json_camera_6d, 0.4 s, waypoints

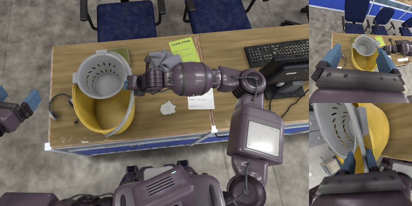R -102 -71 892, -59 6 80, 80 12 59, 31. L -375 -21 578, 17 -70 69, 99 11 -13, 94. Camera 1902, 1 -29 -96
{"right": {"position": [-0.102, -0.071, 0.892], "rotation": [0.057, -0.991, 0.119, 0.802, 0.117, 0.585], "gripper": 0.031}, "left": {"position": [-0.375, -0.021, 0.578], "rotation": [-0.016, -0.706, -0.708, 0.986, 0.107, -0.129], "gripper": 0.094}}

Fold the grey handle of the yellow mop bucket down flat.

{"right": {"position": [-0.095, -0.076, 0.869], "rotation": [0.057, -0.991, 0.119, 0.803, 0.116, 0.585], "gripper": 0.071}, "left": {"position": [-0.375, -0.021, 0.578], "rotation": [-0.016, -0.706, -0.708, 0.986, 0.107, -0.129], "gripper": 0.094}}
